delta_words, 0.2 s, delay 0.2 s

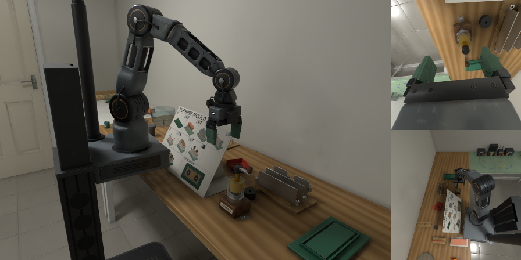R 99 276 773, 1 100 -1, 81 0 58, 94. Base. Camera 1364, 1 31 95, 100 -2 0

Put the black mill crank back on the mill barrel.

done
